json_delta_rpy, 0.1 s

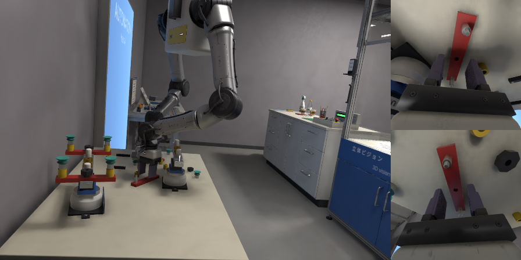R 113 -148 39, 0 0 -100, 79 62 0, 43. L 234 163 39, 0 0 -100, 55 -83 0, 43. Base. Camera 599 1258 439, -45 -87 -18, -89 44 10

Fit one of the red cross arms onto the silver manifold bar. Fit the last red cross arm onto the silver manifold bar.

{"right": {"position": {"x": 0.7, "y": -0.7, "z": -8.0}}, "left": {"position": {"x": 0.7, "y": 0.7, "z": -8.0}}}
